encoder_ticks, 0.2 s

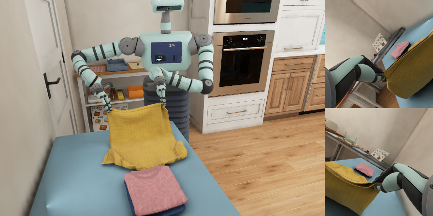R joints 19 81 -34 114 -146 12 -125, 491 -296 176, 35 42 -84, 88 17 45, 0, tips 10 36 105, 18 40 105, 4 44 106. L joints 51 7 -66 109 44 -155 140, 427 -36 176, 43 16 -89, -88 -13 -45, 0, tips 14 -36 105, 18 -43 106, 6 -40 105. Torso joints 278. Base. Camera 1479 -64 588, -92 2 -39, 3 100 -2
2259,2973,1666,3348,383,2189,630,0,10,36,105,18,40,105,4,44,106,2628,2126,1297,3289,2547,285,3638,0,14,-36,105,18,-43,106,6,-40,105,278,0,0,2048

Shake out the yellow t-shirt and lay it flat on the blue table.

2177,2963,1702,3351,426,2148,561,0,16,65,89,15,23,95,4,32,99,2562,2094,1276,3279,2467,296,3618,0,16,-66,89,15,-22,95,4,-31,99,278,0,0,2048
